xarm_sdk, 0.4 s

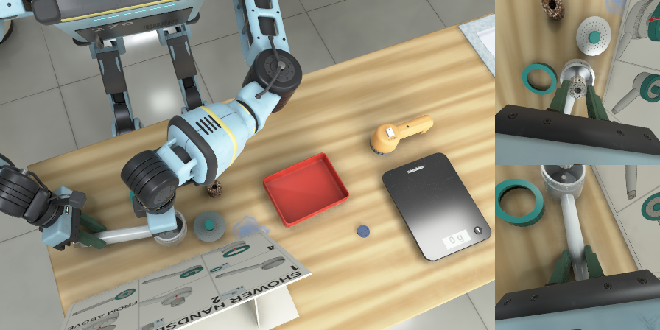R 553 -182 24, 30 48 -82, 95 -10 29, 26. L 572 -38 82, 1 0 -100, 100 -6 1, 31. Base. Camera 874 6 997, -37 15 -92, 28 96 4
right.set_servo_cartesian([552.9, -182.2, 23.8, 160.4, -29.4, 93.9])
right.set_gripper_position(205)
left.set_servo_cartesian([571.9, -38.0, 82.0, 179.5, 0.1, 86.6])
left.set_gripper_position(240)
base.move(0.0, 0.0, 0.0)

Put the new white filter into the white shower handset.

right.set_servo_cartesian([552.9, -182.1, 23.8, 160.3, -29.4, 93.9])
right.set_gripper_position(0)
left.set_servo_cartesian([571.9, -38.2, 60.7, 179.4, 0.1, 86.7])
left.set_gripper_position(0)
